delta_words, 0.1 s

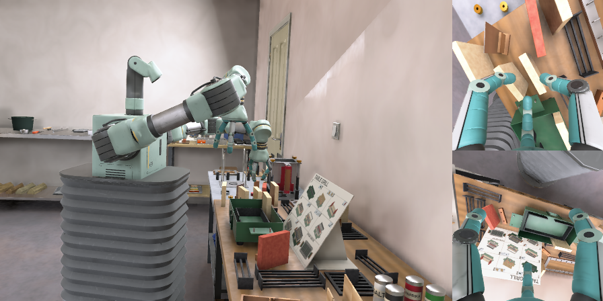R 32 156 1370, 0 100 0, 16 0 99, 142, tips 0 -82 147, 71 41 147, -71 41 147. L 163 347 1847, -3 97 25, 99 0 13, 47, tips 0 31 146, 27 -16 146, -28 -16 147. Base. Camera 517, 1 12 99, 100 -4 0

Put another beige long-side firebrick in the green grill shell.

R right 0 tipaway 0 L down 3 away 4 tipaway 1 open 1t500500500i501499500m499500499 B500500500
